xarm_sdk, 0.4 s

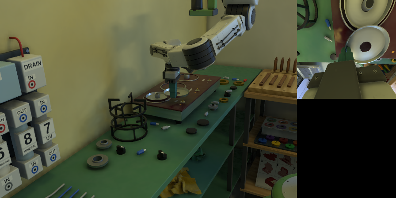R 591 126 139, 0 1 -100, 21 -98 -1, 5. Base. Camera -39 1338 658, 50 -79 -37, -85 -52 -6
arm.set_servo_cartesian([590.5, 126.4, 138.8, -179.7, -0.2, 12.3])
arm.set_gripper_position(41)
base.move(0.0, 0.0, 0.0)

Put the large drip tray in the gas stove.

arm.set_servo_cartesian([617.7, 11.8, 147.2, -179.8, 0.2, 22.0])
arm.set_gripper_position(0)
base.move(0.1, 0.0, 0.0)
